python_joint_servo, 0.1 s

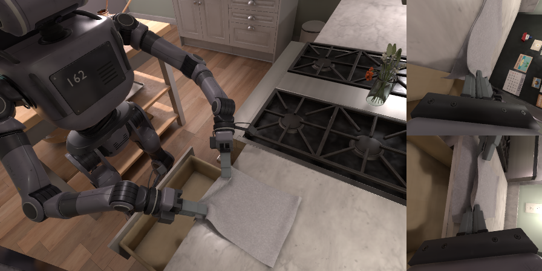R joints 35 22 -33 88 -141 48 -93, 622 -125 938, 72 46 -52, 44 27 86, 6. L joints 57 18 -58 66 82 -40 -125, 625 8 946, 44 -74 -52, 26 -45 86, 6. Torso joints 420. Camera 833 -293 1537, -45 50 -74, 83 55 -13
right.servo_j([0.606, 0.385, -0.568, 1.533, -2.463, 0.832, -1.617])
right.gripper.move(0.006)
left.servo_j([0.987, 0.309, -1.015, 1.149, 1.433, -0.696, -2.179])
left.gripper.move(0.006)
torso.move(0.420)

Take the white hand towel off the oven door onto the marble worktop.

right.servo_j([0.584, 0.400, -0.564, 1.568, -2.467, 0.835, -1.606])
right.gripper.move(0.000)
left.servo_j([0.968, 0.329, -1.021, 1.194, 1.412, -0.685, -2.147])
left.gripper.move(0.000)
